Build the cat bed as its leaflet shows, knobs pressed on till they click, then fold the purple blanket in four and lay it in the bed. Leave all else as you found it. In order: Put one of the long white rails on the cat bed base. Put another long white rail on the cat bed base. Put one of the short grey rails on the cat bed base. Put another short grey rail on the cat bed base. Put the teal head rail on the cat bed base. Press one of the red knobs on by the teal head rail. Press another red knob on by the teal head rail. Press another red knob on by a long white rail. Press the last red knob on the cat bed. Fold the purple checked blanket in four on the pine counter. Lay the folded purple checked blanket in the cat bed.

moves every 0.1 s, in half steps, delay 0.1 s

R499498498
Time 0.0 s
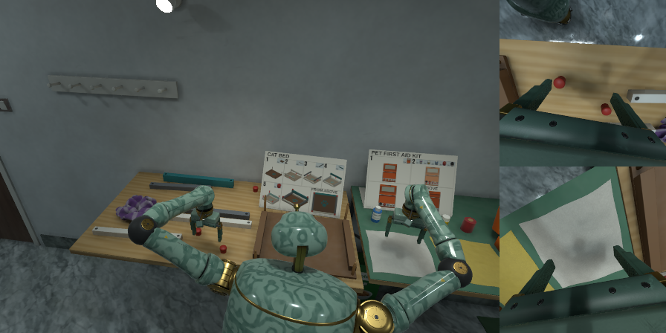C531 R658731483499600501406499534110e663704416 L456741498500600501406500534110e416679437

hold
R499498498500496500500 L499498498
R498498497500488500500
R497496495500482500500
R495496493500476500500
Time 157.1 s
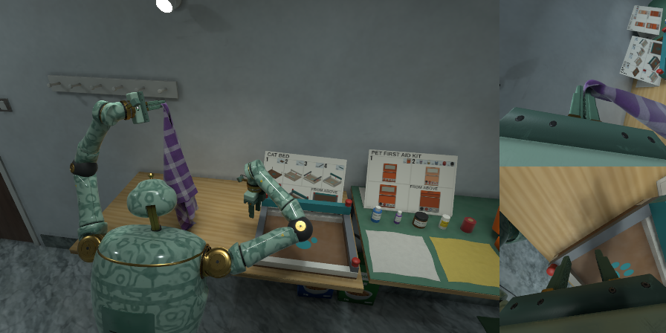C531 R508724514500600500550500587046e547700463 L417609538574508567515595471002e337665512

L428562455485496520500e453514491
L428568455485496520500e450514488
L430572458481498522500e448516485
L433576459480500524500e456518489
L436582459478500525500e459520489
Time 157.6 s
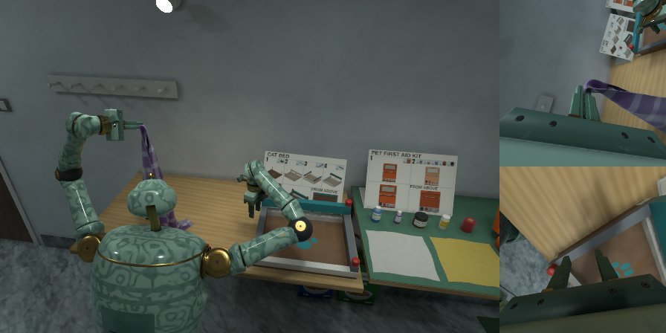C531 R508724514500600500550500587046e547700463 L396627526568530567499592460002e322670510

L441584463475500524500
L445582465473500524500
L451576468474500523500
L460566474478502520500
L468552478482502517500
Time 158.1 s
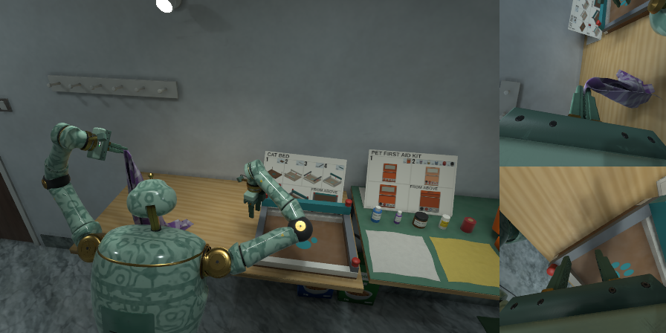C531 R508724514500600500550500587046e547700463 L380650516559557557481579441002e310676506

L476538483486500512500
L484524487491500508500
L493512493
hold
hold
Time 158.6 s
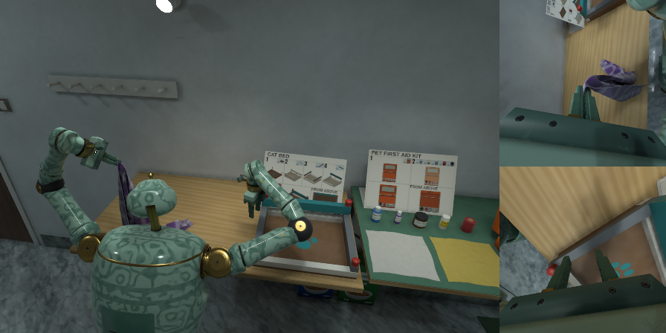C531 R508724514500600500550500587046e547700463 L374659513553568550473570434002e305679504

L500498500
L500498500498500501500
hold
hold
hold
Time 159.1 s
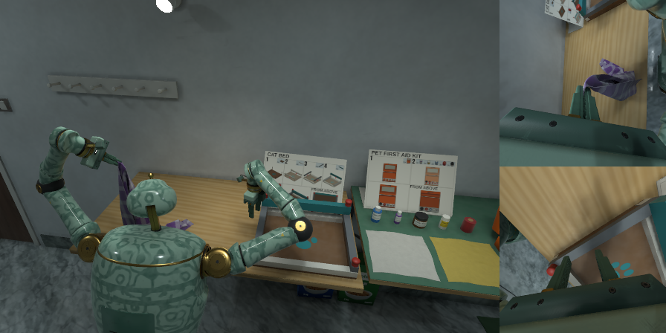C531 R508724514500600500550500587046e547700463 L374659513553569550472569433002e305679504

hold
hold
hold
hold
hold
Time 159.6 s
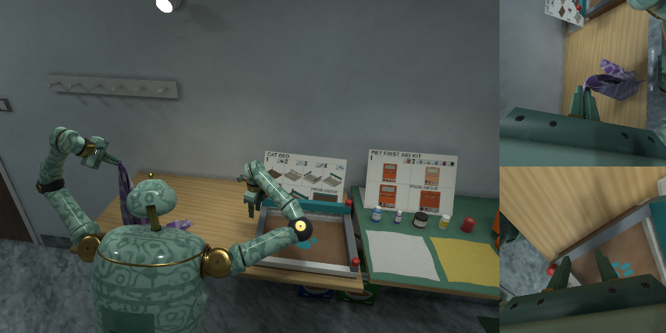C531 R508724514500600500550500587046e547700463 L374659513553569550472569433002e305679504

hold
hold
hold
R482504505500496500500
R460510513500490500500
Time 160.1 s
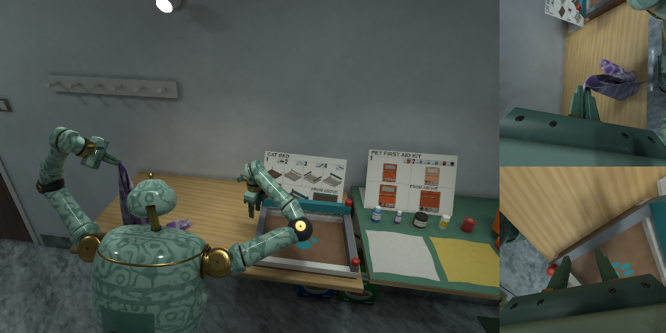C531 R507724514500600500550500587046e547700463 L374659513553569550472569433002e305679504

R437518524500484500500
R418522532500480500500
R409524533501478502500
R406526533501478502500
R406526533501476502500
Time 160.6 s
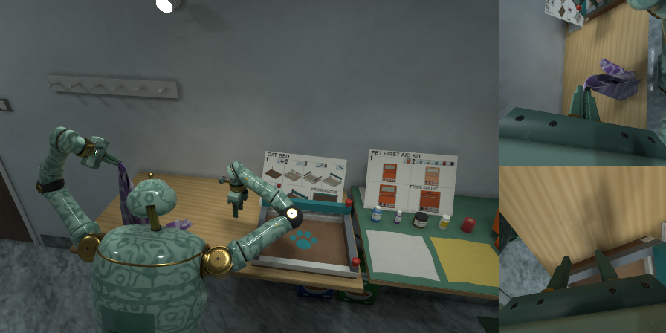C531 R487730523500600500534500594046e541699479 L374659513553569550472569433002e305679504

R406526536501476502500
R406526536501476502500
R406526536501476502500
R406526536501478502500
R406526536503478501500
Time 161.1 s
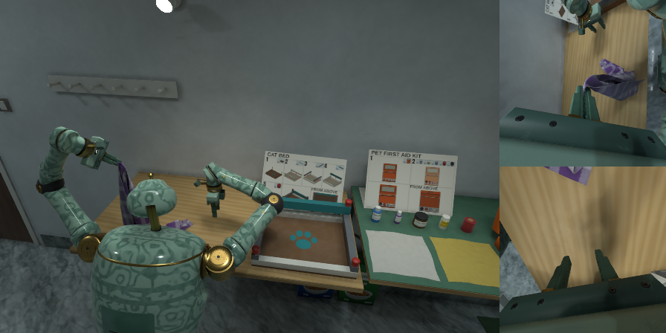C531 R461737533501600499512501599046e525700500 L374659513553569550472569433002e305679504

R406524536503476501500
R406524536501476502500
R407526535501478502500
R413530533502478503489
R435542525502484503500e443530527
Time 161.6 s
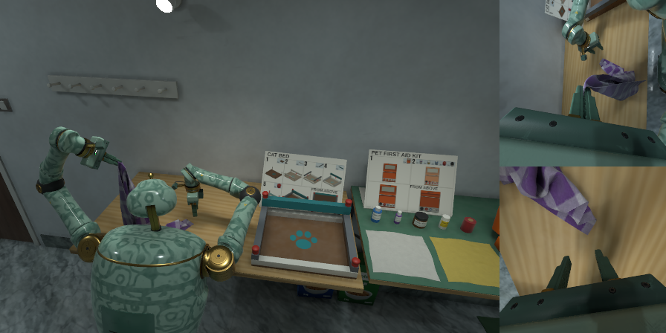C531 R435745543501600499490501599046e502702514 L374659513553569550472569433002e305679504

R460552516503490501500e463540520
R483548507
R496536501
R500520500
hold
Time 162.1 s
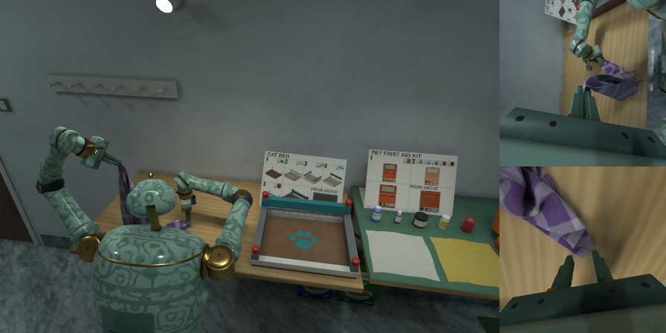C531 R427756546500600500483500599035e494710519 L374659513553569550472569433002e305679504

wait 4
R502498499
hold
hold
hold
R505512497
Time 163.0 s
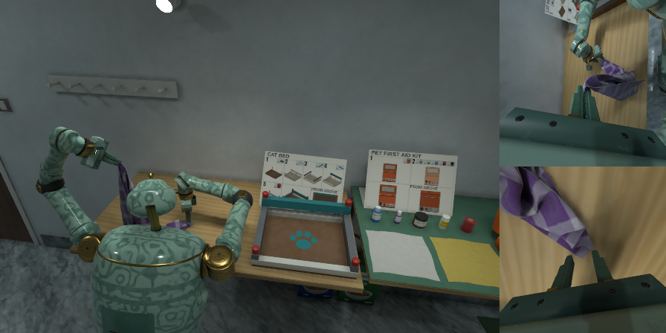C531 R428757546500600501484499599035e494710519 L374659513553569550472569433002e305679504

R508528494
R507532495
R503530498
R501524497
R499516498500498500500
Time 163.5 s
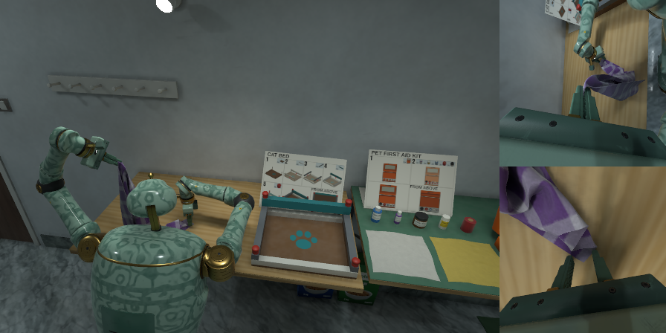C531 R429763546500600501484499599035e496714519 L374659513553569550472569433002e305679504

hold
R502504499500500500497
R502504499500500500496
hold
R500504500500500500503
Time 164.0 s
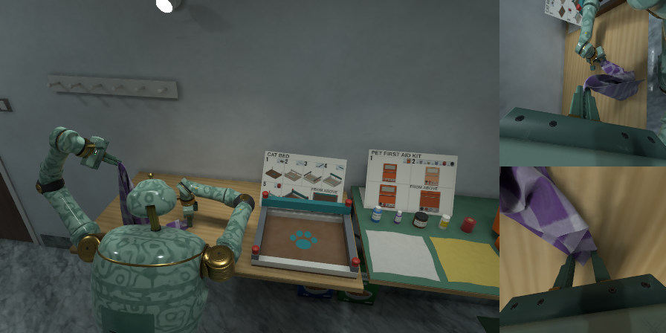C531 R429765546500600501483499599031e496715519 L374659513553569550472569433002e305679504

hold
hold
hold
R499506498500500500493
R499506498500500500490
R499506498500500500493
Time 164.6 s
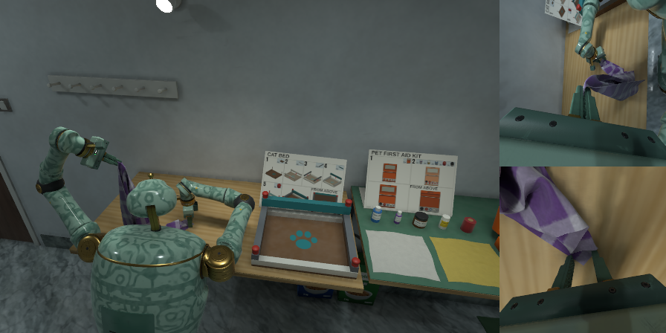C531 R429765546500600501483499599027e496716519 L374659513553569550472569433002e305679504

R500506500499500498490
hold
R500506500500500500493
R500506500500500500493
R502506499500500500495
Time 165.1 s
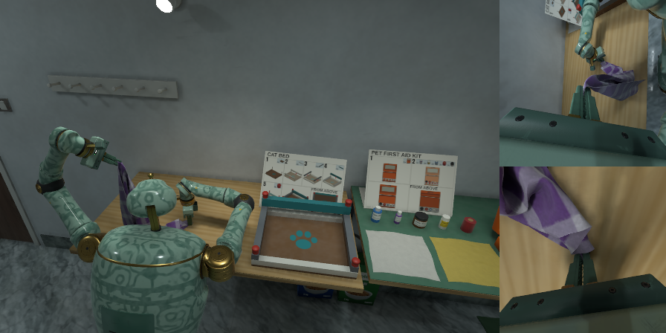C531 R429765546500600500483500599005e496716519 L374659513553569550472569433002e305679504

hold
R499506498
R500506500
R502506499
R502504499
R500504500
hold
R499504498
hold
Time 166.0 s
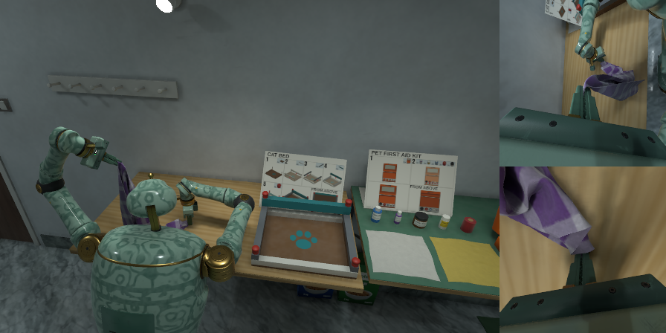C531 R429765546500600500483500599002e496716519 L374659513553569550472569433002e305679504

hold
R504490499502498499500 L499500503506498501500
R510474500503496498500 L497500507511496505500
R521448502506494498500 L495500513517492508500
R529426504508492497500 L493500522522490511500
R537414504511490498500 L492500527525492515500
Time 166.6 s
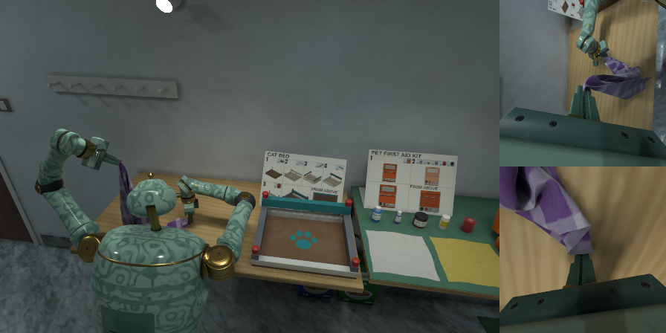C531 R431759546501600503480497598002e498711518 L374659515549566557472574438002e304679503

R543410507511490498500 L489500534525492515500
R549410508512488497500 L489498537522492514500
R554410509514488495500e532446466 L488498540517494515500e499506506
R559414508515490494500e533452463 L487498545515498514500e503510515
R563420510515492494500 L486500551510500515500e501510512
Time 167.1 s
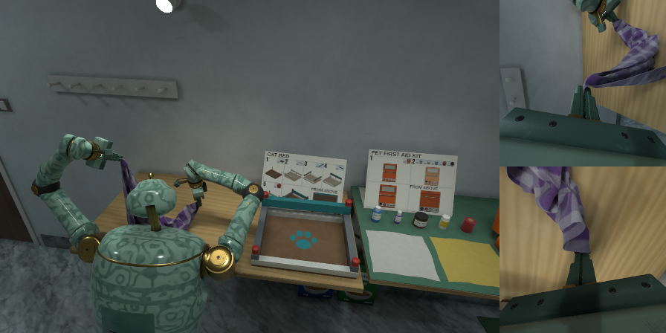C531 R444734548502599515470487594002e507695510 L371659525535558573466581452002e303679501

R566422511515492494500 L486500553506502515500
R570424510517492493500 L484498555501502516500
R573428511517492493500 L484498557499504516500
R576430511518492495500 L483500560499506516500
R577430513520492494500 L483500560499506516500
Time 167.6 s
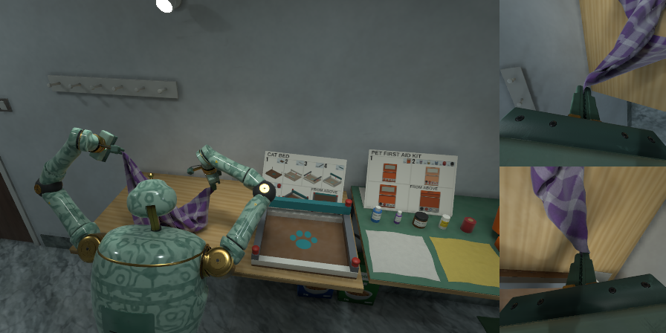C531 R463713550506595530461474588002e517684497 L367659541528560575453577456002e303681503

R577428513522492493500 L483498560499506516500
R574428512520492491500 L483498560499504516500
R574426512520494491500 L483500560500504514500
R574426512522494493500 L482500558503506515500
R576426511522492493500e524504474 L484498557503506515500
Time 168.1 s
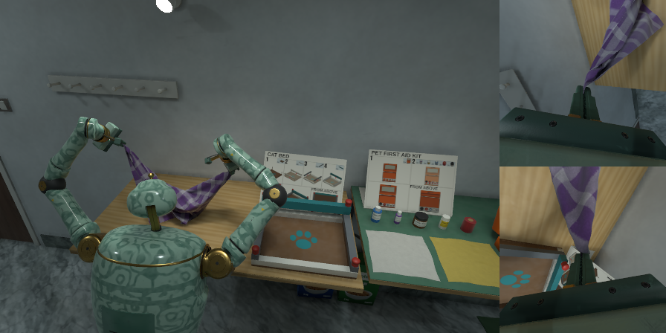C531 R484693554509587548452461579002e526679484 L362660558523565572440568458002e306681506

R576424511520492491500e518506480 L484498557503504515500
R574426512520494491500e513502484 L485498559503504515500
R571426512522494490500e511502485 L482498558503504515500
R567428510522494490500e509500484 L484498555505504514500
R561436507519494492500 L487500548506504513500
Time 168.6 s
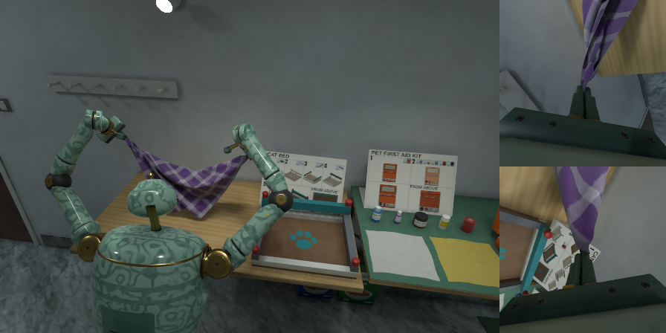C531 R505673557511575565443451566002e530679477 L358660575517567573429559462002e310679510

R551446507515496494500 L488500540505502511500
R537460504514498495500 L490498528503502508500
R524472503509498496500 L494498519503502505500
R513486501
R502496499
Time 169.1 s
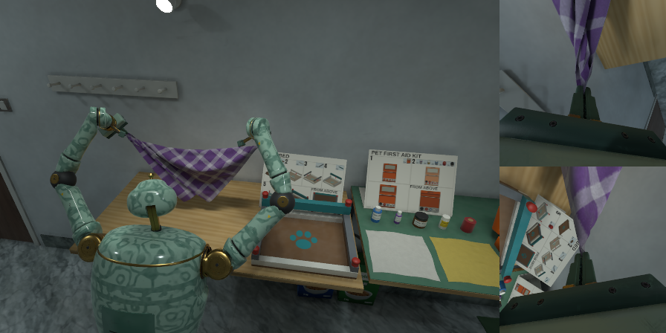C531 R518660559512565575438446557002e531678475 L355660586513565574423554466002e314679513

R499498498
hold
L499498498
hold
hold
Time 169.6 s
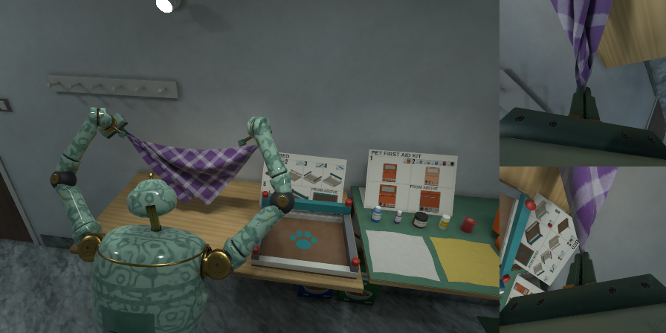C531 R518659559512565575438446557002e531678475 L355660586513565575423554466002e313679513

hold
hold
hold
hold
hold
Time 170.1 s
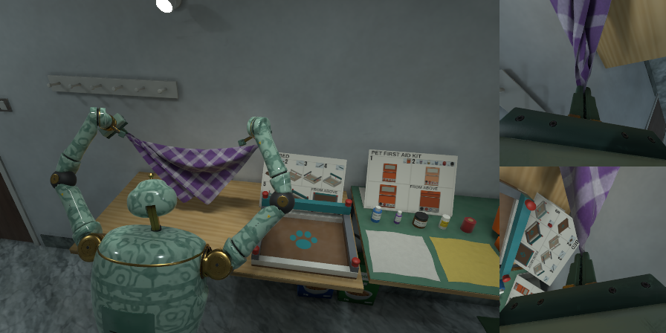C531 R518659559512565575438446557002e531678475 L355660586513565575423554466002e313679513

hold
hold
hold
hold
hold
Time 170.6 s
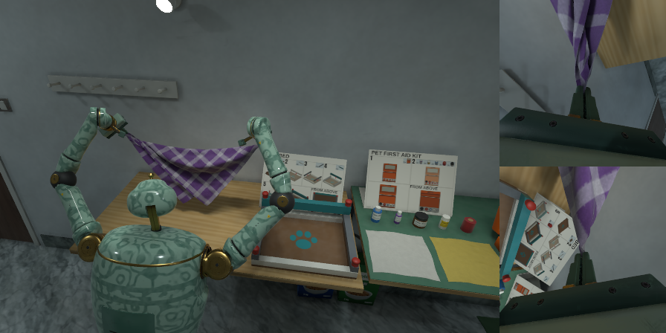C531 R518659559512565575438446557002e531678475 L355660586513565575423554466002e313679513

hold
hold
hold
hold
hold
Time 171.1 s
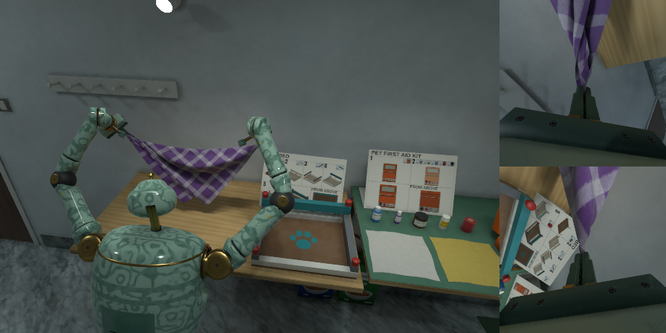C531 R518659559512565575438446557002e531678475 L355660586513565575423554466002e313679513

hold
hold
hold
hold
hold
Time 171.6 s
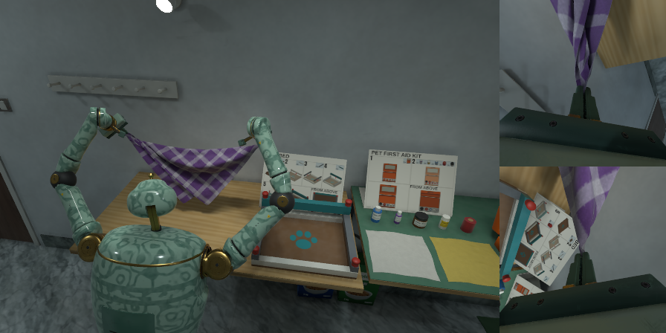C531 R518659559512565575438446557002e531678475 L355660586513565575423554466002e313679513

hold
R502498499 L499498498
R506498498 L494498499
R509498496 L490498500
R511498495 L488498501
R511498495 L488498501
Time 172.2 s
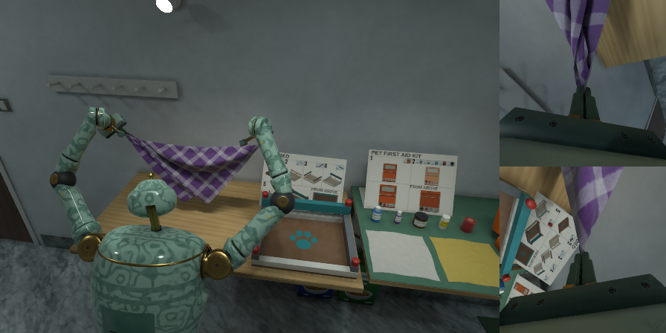C531 R519659559512565575438446557002e531678475 L353660586513565575423554466002e313680513

R512498497 L487498499
R511498498 L489498498
R509498496 L490498500
R511498495 L488498501
R512498497 L488498501
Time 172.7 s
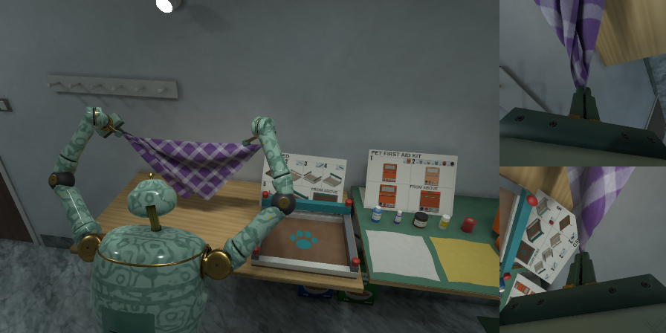C531 R522659558512565575438446557002e532679474 L350660587513565575423554466002e312680512

R511498498 L490500500
hold
hold
hold
hold
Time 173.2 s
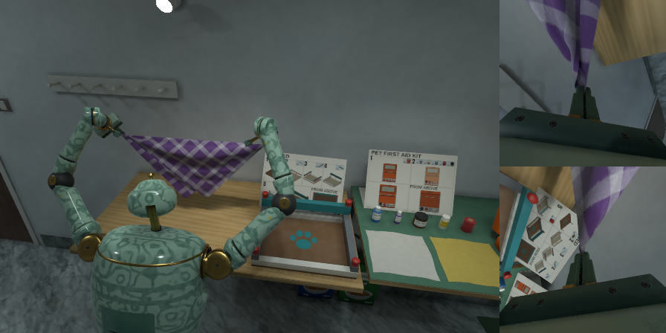C531 R524659558512565575438446557002e532679473 L349660587513565575423554466002e311680512

hold
hold
hold
hold
hold
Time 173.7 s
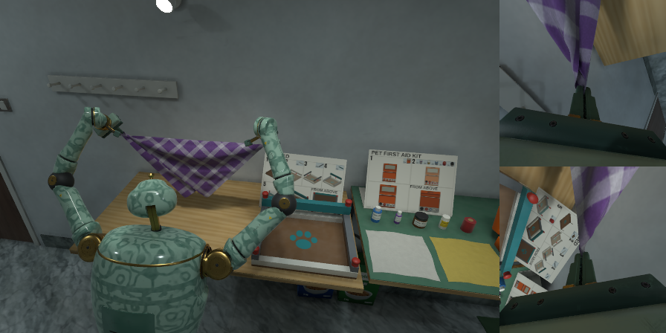C531 R524659558512565575438446557002e532679473 L349660587513565575423554466002e311680512

hold
hold
hold
hold
hold
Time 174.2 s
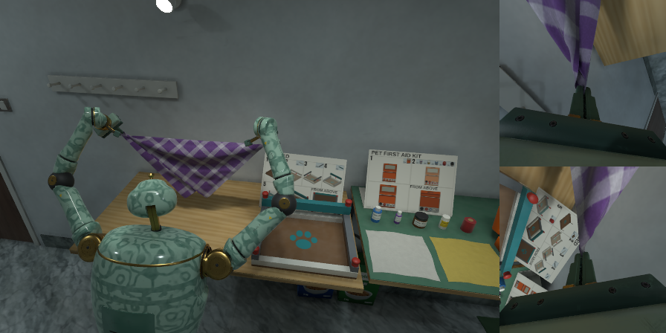C531 R524659558512565575438446557002e532679473 L349660587513565575423554466002e311680512

hold
hold
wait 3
R493512490497502502500 L492510488498500501500
R485528479491504504500 L487528477494500502500
R476548465481508508500 L479548466491500501500
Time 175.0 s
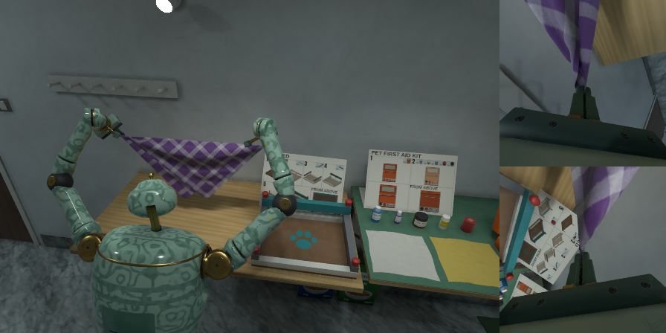C531 R523662557512567573439447559002e533679473 L348662586512566574423553466002e310681511

R469566455475512513500 L474564455488500503500
R465576449471514515500 L470574445485500503500
R466582443469514514500 L470582443481500501500
R465584442467512515500 L474588440477498501500
R468586442467512515500 L477592438473496504500
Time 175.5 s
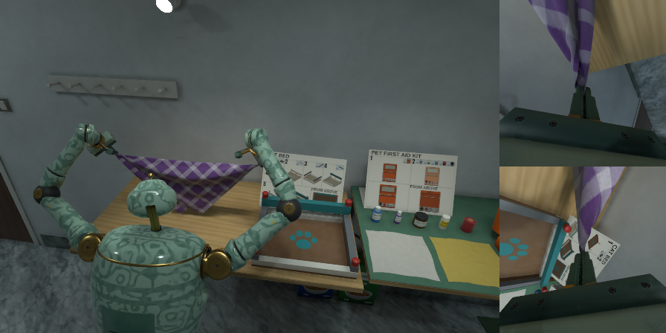C531 R514681544511583554453457577002e537683469 L341682573511575565422547459002e297691505

R471586440467512513500 L484594438469494504500
R474584440468510510500 L490594439465492502500
R479578444470506509500 L494590441465490502500
R484570448474504508500 L500586444463488503500
R487564453477502506500 L507578449462488502500
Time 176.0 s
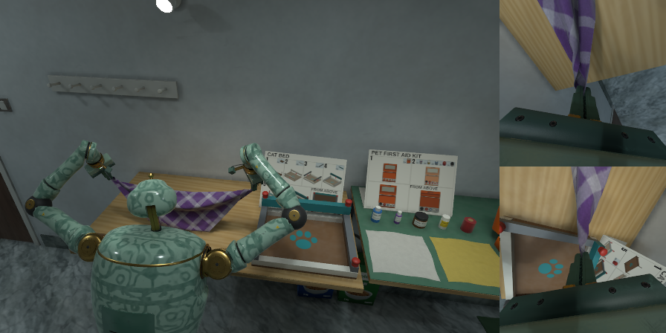C531 R507704529505596528463476590002e542689467 L337708557505591542425531442002e289701499

R492558457479500505500 L510572454462488502500
R494554460481500504500 L513572455463488503500
R494552460481500504500 L518570456465488502500
R496546459482500502500 L529572454467492501500
R499538460485500503500 L542576452470496502500
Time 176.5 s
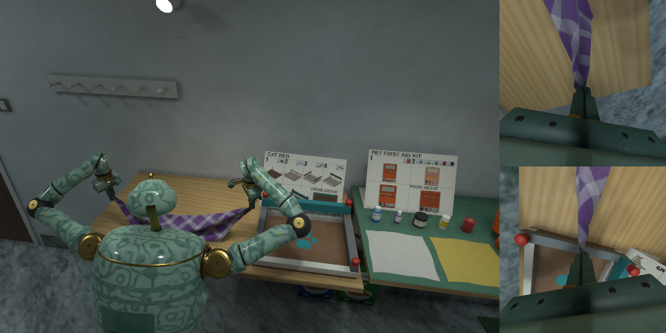C531 R504720518502599510464491593002e546697464 L341728545500600510432507427002e289705500

R502524464489500502500 L559572455475500503500
R507510471 L572564460481506501500
R509496477 L583558465489510498500
R509486482502500499500 L588552469495514496500
R510480483503500498500 L590548472499516496500
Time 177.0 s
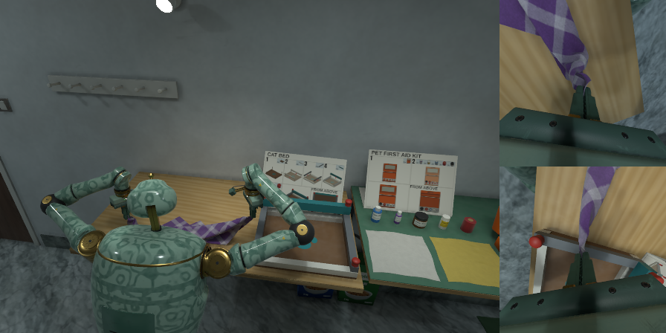C531 R506724510500600505464496593002e548701459 L360748533497600491428492431002e295710511

R511478485504502499500 L587544474501516497500
R511480488 L577538478501514497500
R509484492502500499500 L568532482499512496500
R505488494503500498500 L550522488499510496500
R504492495 L533514492501506497500
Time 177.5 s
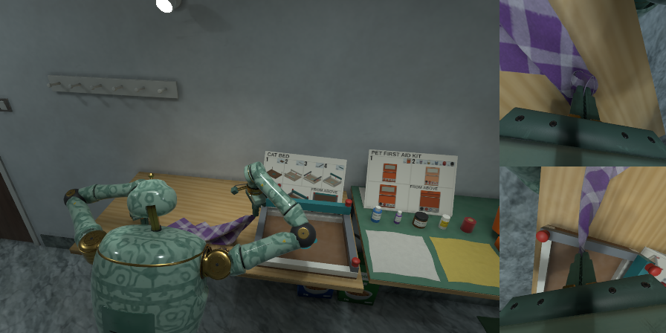C531 R508719507501600508465493593002e549700455 L381759527498600490420492440002e309714527

L518506495502504499500
L506502498502502499500
R499498498
R499498498
hold
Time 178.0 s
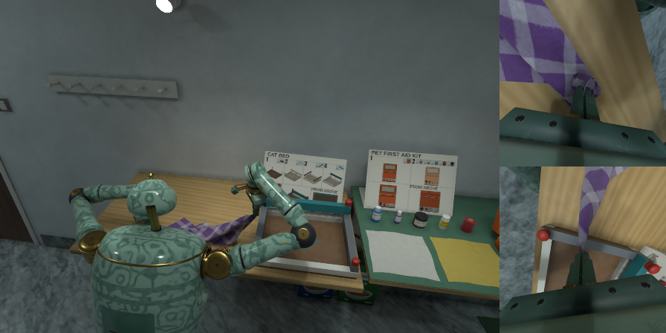C531 R509718506502600509465492593002e549700455 L384760526498600491419493442002e313715529

hold
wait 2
L500500500500500500540
L500500500500500500540
L500500500502502499540
L500500500502502499511
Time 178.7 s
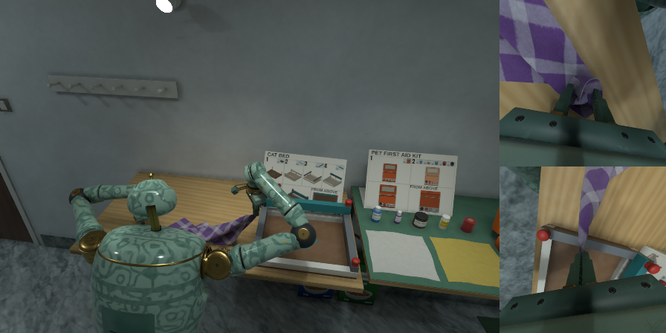C531 R509718506502600509465492593002e549700455 L384760526498600491419493442042e313715529

L500492500500500500500
L501474502500496500500
L507460503500492500497
L517456503501482502500
L526462506501472502500
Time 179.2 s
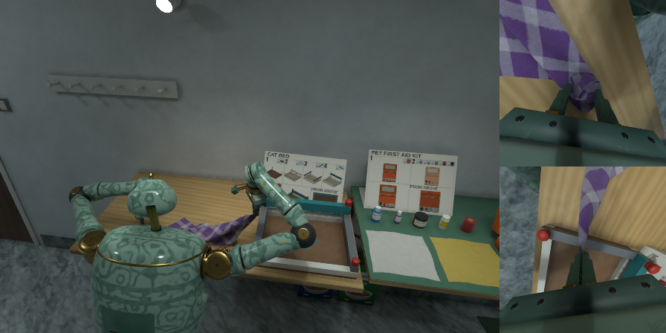C531 R509718506502600509465492593002e549700455 L385754527499600491421494438043e314712529

L530474508501466502500
L530484508503464501500
L532492507503464501500e529508517
L532498507502464499500
L533500509502464499500
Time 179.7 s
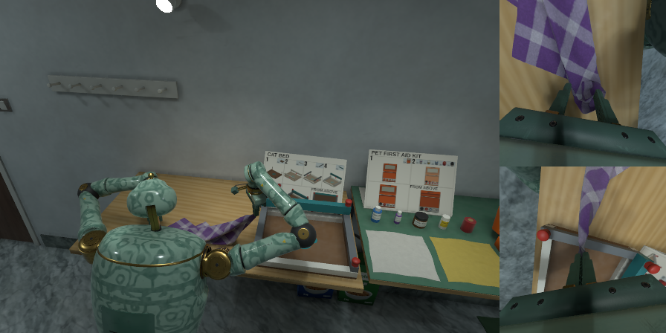C531 R509718506502600509465492593002e549700455 L394749529501600492446494416043e322710534

L533500509503464501500
L533498509503466501500
L532498507503466501500
L532500507503464501500
L532500507501464502500
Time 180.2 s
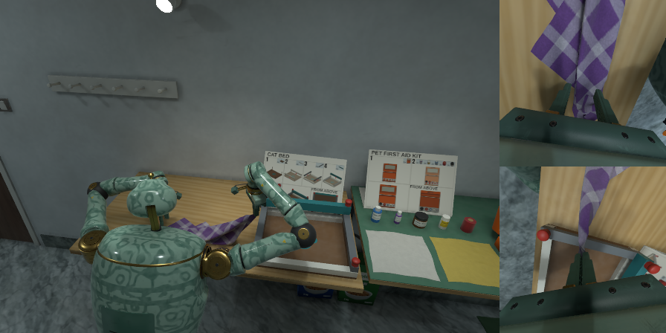C531 R509718506502600509465492593002e549700454 L403749532502600495478495403043e331712537

L532498507501464502500
L533498509503464501500
L533500509502464499500
L530500508502464499500
L530500508503464501500
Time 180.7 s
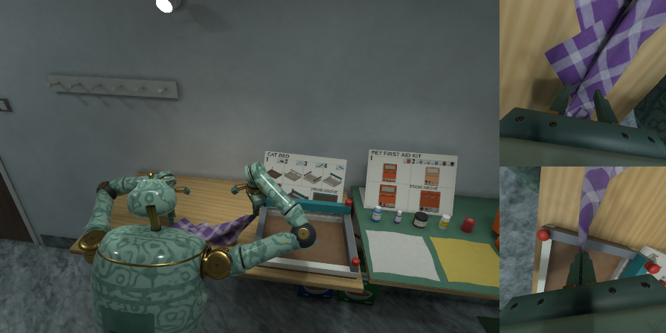C531 R509718506502600509465492593002e549700454 L412749534503600496513496401043e340713540

L532498507501464502500
L532498507501466502500
L532498507503466501500e533512506
L532500507501464502500e535512505
L532500507501464502500
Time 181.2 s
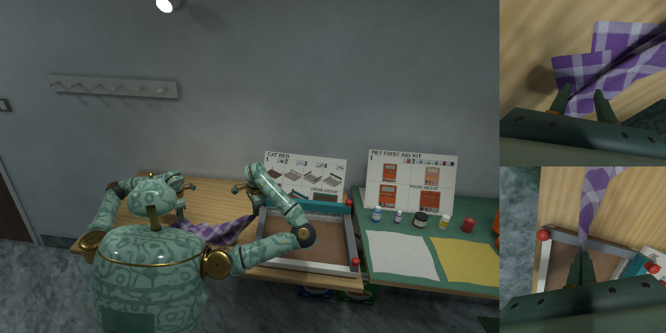C531 R509718506502600509465492593002e549700454 L421749536503600498546497411043e349714542

L532498507501464502500
L532498507500464500500
L530500508500464500500
L530500508501464502500
L532498507501464502500
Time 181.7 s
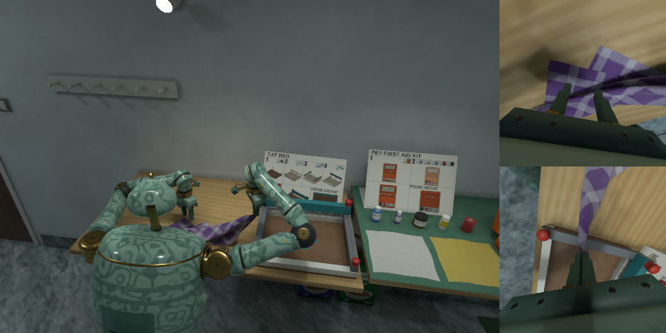C531 R509718506502600509465492593002e549700454 L430749539502600499574498433043e358715542

L533498509503464501500
L532500507503466501500
L532502507501466502500
L532504507501464502500
L530508508500464500500
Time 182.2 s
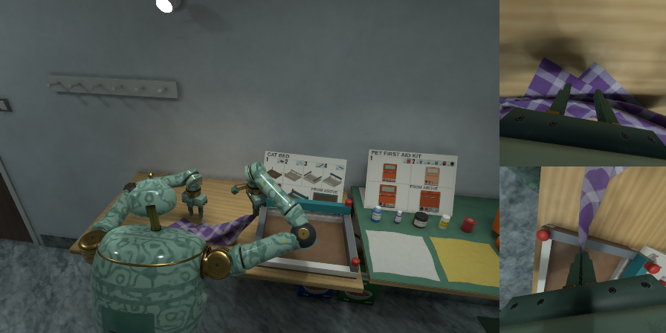C531 R509718506502600509465492593002e549699454 L439749541500600500593500462043e368715541

L526516506500468500500
L522524504501476502500
L514530503500484500500e512514499
L506528501502492499500
hold
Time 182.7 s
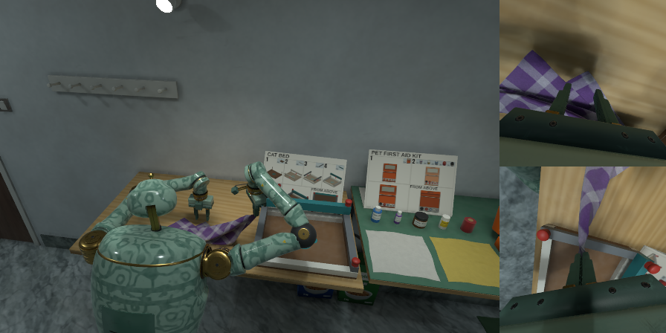C531 R509718506502600509465492593002e549700454 L445756543500600499599500486043e375718540

L502502499
hold
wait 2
L499498498
L499502498
L501516497
